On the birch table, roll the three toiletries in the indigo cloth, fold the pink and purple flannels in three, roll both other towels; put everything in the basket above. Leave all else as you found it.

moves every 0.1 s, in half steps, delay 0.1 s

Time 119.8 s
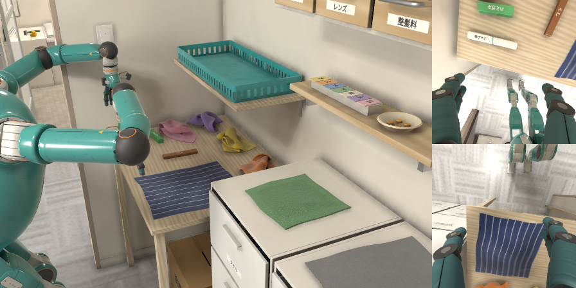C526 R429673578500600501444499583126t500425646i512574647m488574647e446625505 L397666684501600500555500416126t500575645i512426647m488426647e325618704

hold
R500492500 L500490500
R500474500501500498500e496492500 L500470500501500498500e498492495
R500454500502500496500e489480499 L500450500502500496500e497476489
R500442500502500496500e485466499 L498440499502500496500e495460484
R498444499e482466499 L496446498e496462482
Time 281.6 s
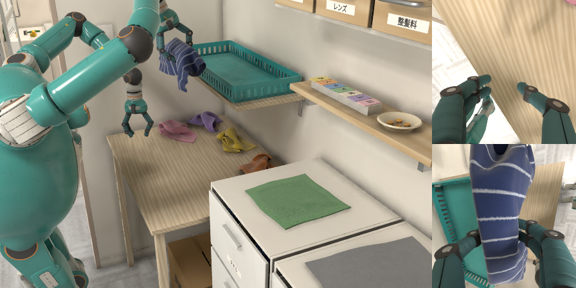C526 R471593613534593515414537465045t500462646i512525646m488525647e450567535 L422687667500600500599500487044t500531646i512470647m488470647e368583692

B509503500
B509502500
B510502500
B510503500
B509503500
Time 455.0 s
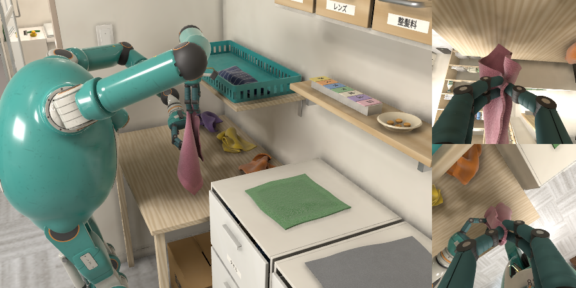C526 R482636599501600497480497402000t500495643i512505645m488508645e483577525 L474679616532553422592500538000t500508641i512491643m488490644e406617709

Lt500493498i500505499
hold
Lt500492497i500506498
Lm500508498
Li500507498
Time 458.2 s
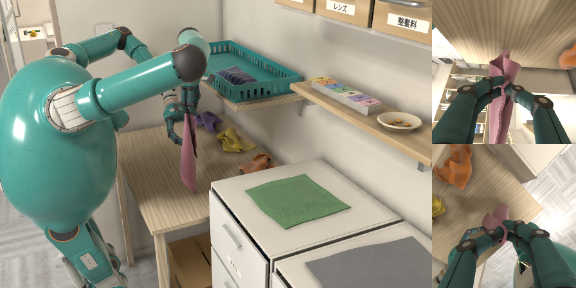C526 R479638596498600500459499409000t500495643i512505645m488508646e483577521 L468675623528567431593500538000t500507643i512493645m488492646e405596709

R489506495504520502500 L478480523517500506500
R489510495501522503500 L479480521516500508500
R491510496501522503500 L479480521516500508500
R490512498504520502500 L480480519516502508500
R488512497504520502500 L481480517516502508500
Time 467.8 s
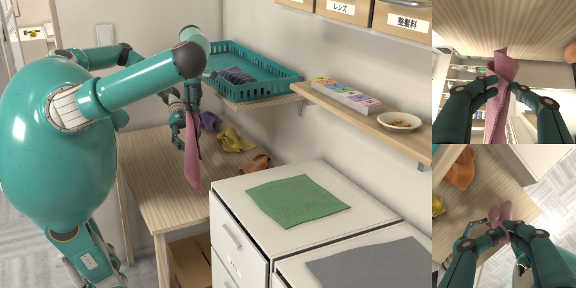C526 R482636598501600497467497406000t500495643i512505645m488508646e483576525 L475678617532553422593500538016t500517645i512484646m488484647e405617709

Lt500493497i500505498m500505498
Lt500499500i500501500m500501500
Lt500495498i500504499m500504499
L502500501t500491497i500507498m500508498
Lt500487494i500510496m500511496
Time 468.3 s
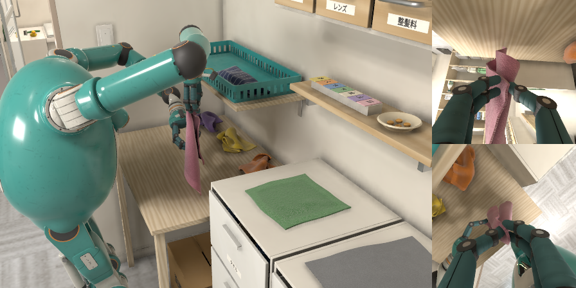C526 R482636598501600497467497406000t500495643i512505645m488508646e483576525 L475679617532553422593500538007t500512644i512488645m488488646e405618709

Li500509497
Lt500491496m500508497
hold
Lt500491496
Li500507497m500508497
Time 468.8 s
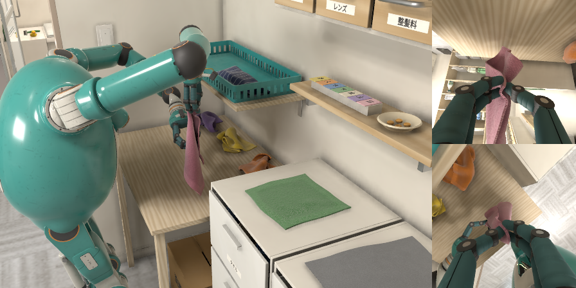C526 R482636598501600497467497406000t500495643i512505645m488508646e483576525 L475679618532553422593500538000t500507642i512492644m488491645e405618709

Lt500490496
Lm500509497
hold
Li500508497
Lm500510496
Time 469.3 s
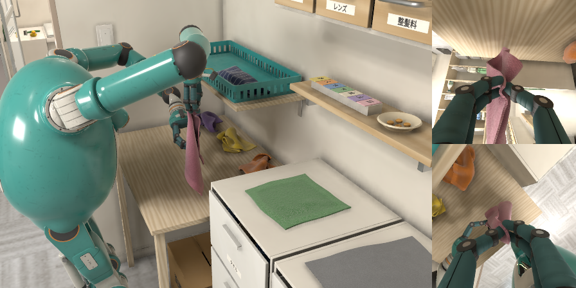C526 R482636598501600497467497406000t500495643i512505645m488508646e483576525 L475679618532553422593500538000t500507643i512492645m488491645e405618709

Lt500490495
hold
hold
hold
hold
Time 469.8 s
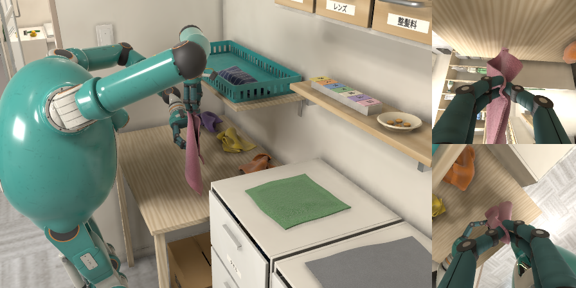C526 R482636598501600497467497406000t500495643i512505645m488508646e483576525 L475679618532553422593500538000t500507643i512492645m488491645e405618709

hold
hold
R498500499502508501500 L496496505508500502500
R495502496502516501500 L488492512514500504500
R493504492504518502500 L482486520515498505500
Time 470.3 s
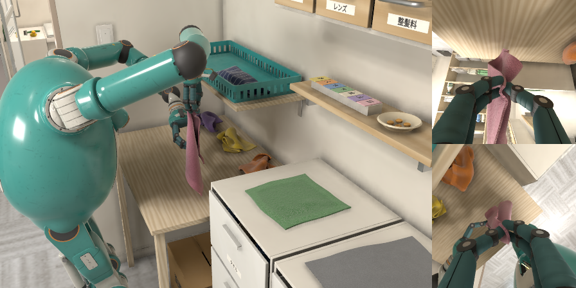C526 R481636598501600498461498408000t500495643i512505645m488508646e483576524 L474678619531558424593499538000t500507643i512492645m488491645e406612709

R489508490504518502500 L474484527516498508500
R487508490503518504500 L471480528516500508500
R488508492503518504500 L472482527516500508500
R489508495502518501500 L475482524516500508500i500508497
R489508495502518501500 L476480522517502506500
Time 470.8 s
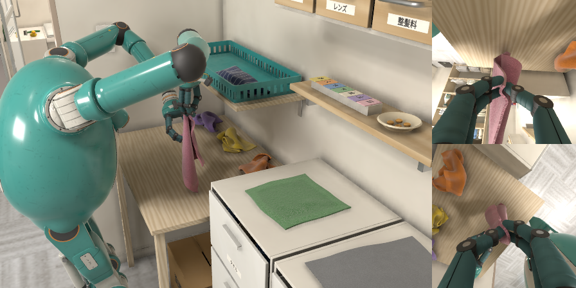C526 R478638596498600501446500416000t500495643i512505645m488508646e483576521 L467673626528570435592500539000t500507643i512492645m488491645e404593709

R489510495503518504500 L477480520516502508500
R489512495503518504500e498496490 L478480518516500508500
R489512495504518502500 L478480518516500508500t500489495
R488510497504518502500 L480480519514500507500
R490510498504518502500 L481478517515500505500
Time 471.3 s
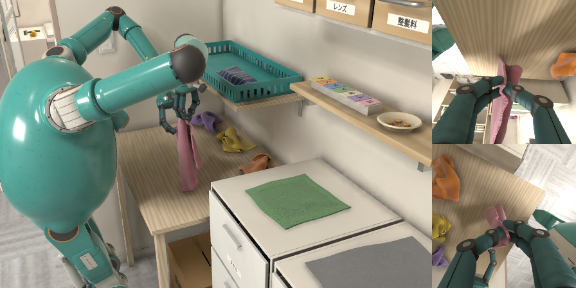C526 R475641595497600504433501426000t500495643i512505645m488508646e482576518 L461668632523580445592500539000t500507643i512492645m488492645e402581706

R488514497503518504500 L480478515517500506500i500509497m500510496
R487514498503518504500 L480478515516500508500
R487514500504518502500 L480478515516502508500
R488516501504518502500 L480476515516502508500i500509496
R488516501502518501500 L481476513516500508500
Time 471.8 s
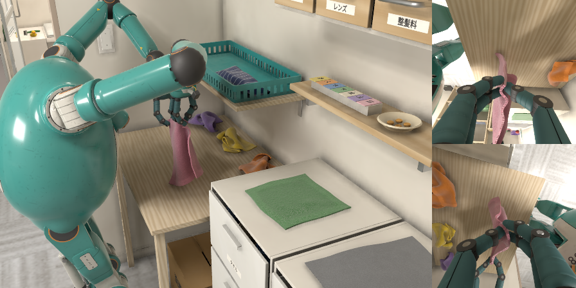C526 R472645595495600508421501438000t500494644i512506645m488508646e482577516 L455662637518589458592499538000t500507644i512492645m488492645e399569702

R486516502502518501500 L481474513516500508500m500510496
R482518505504518502500 L479472512516500508500e488462479
R481520507503518504500 L477470511516500508500t500488494
R482518505503518504500 L480470510517500506500
R487516505504518502500 L485478508516500508500
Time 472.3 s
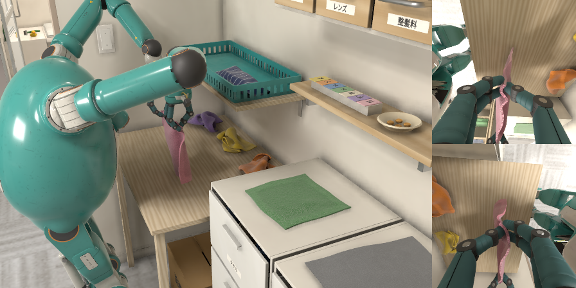C526 R468650596495599511412500453000t500494644i512506645m488508646e483579517 L449655640512595473592499539000t500507644i512493645m488492645e395559698

R491512505504516502500 L488486506514500507500
R495506502502510501500 L495492502
hold
hold
hold
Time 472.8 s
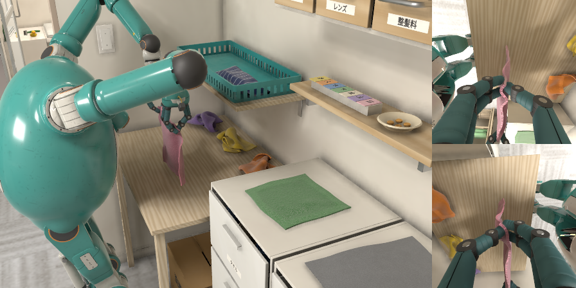C526 R466652597495599513407500462000t500494644i512506645m488508646e483579517 L447652642509598480592499539000t500507644i512493645m488492645e394555694

L500500500502500501500
hold
hold
hold
hold
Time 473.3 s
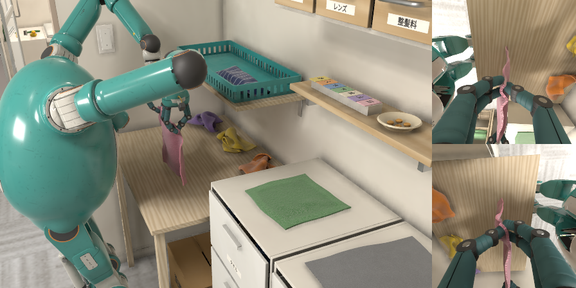C526 R466652597495599513407500462000t500494644i512506645m488508646e483579517 L447652642508598481592499539000t500507644i512493645m488492645e394554694

hold
hold
hold
hold
hold
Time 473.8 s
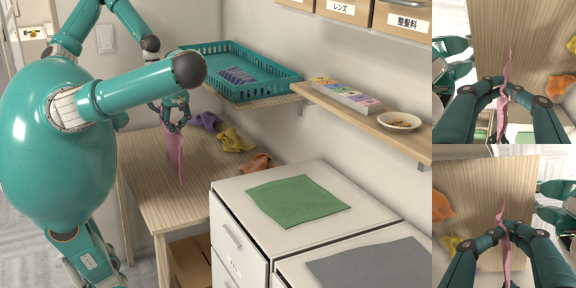C526 R466652597495599513407500462000t500494644i512506645m488508646e483579517 L447652642508598481592499539000t500507644i512493645m488492645e394554694

hold
hold
hold
hold
hold
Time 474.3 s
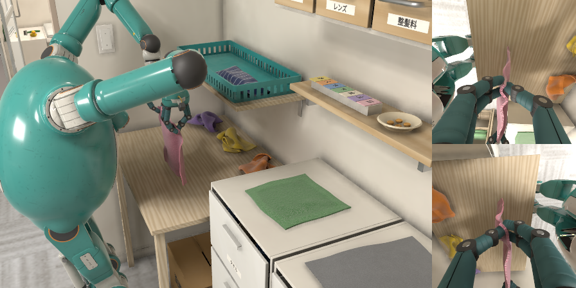C526 R466652597495599513407500462000t500494644i512506645m488508646e483579517 L447652642508598481592499539000t500507644i512493645m488492645e394554694

hold
hold
hold
hold
hold
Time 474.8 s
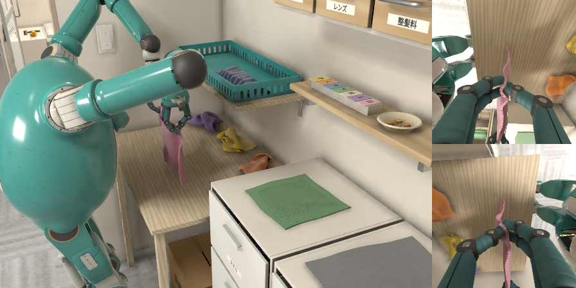C526 R466652597495599513407500462000t500494644i512506645m488508646e483579517 L447652642508598481592499539000t500507644i512493645m488492645e394554694

hold
hold
R498510499e499498502 L498512499
R496522498e503504504 L496524498500502500500
R496534500e506514505 L496532498499502502500
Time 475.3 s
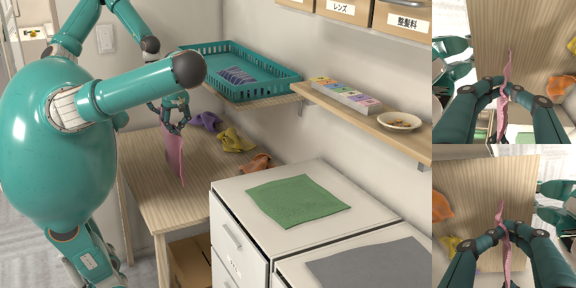C526 R466653596495599513407501462000t500494644i512506645m488508646e483579517 L447654642508598481592499538000t500507644i512493645m488492645e395555693

R498540499499500502500e508520506 L497538501e521518501
R502534501e506516505 L504536502e521524508
R505534503e508518506 L505534503e523526508
R511532505e507518508 L511530505
R516530508e506518507 L516530508
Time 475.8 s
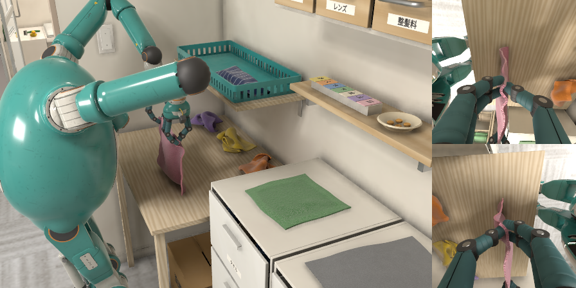C526 R466663597494599513407499462000t500494644i512506645m488508646e485584519 L447664642507598481593501538000t500507644i512493645m488492645e400560694

R521532508e506518507 L521532508
R523536507 L523536508
R526536510 L525536512
R529534514 L529534514
R532536513 L532536513
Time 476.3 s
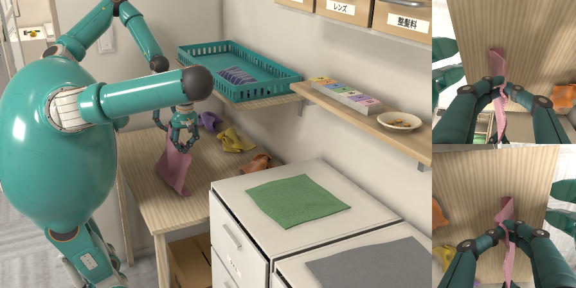C526 R473674600494599513408499462000t500494644i512506645m488508646e487591522 L454674645507598481593500538000t500507644i512493645m488492645e409567694

R533536514501500498500 L533538514
R536538513502500496500 L535538514501500498500
R535538514502500496500 L535538514502500496500
R537540515502500496500 L537538515503500495500
R539540516503500495500e505520518 L539538516503500495500
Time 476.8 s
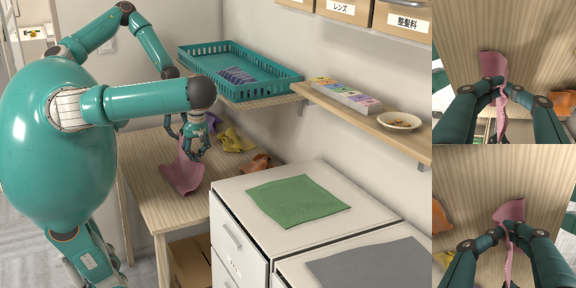C526 R483684604496599514408502462000t500494644i512506645m488508646e489599526 L464684649509598482593498538000t500507644i512493645m488492645e416576693

R540538514503500495500 L539538516503500495500
R539536516503500495500 L537538515503500495500
R535536514503500495500 L537536515503500495500
R533536514503500493500 L535536514503500493500
R533534514503500493500 L533534514503500493500
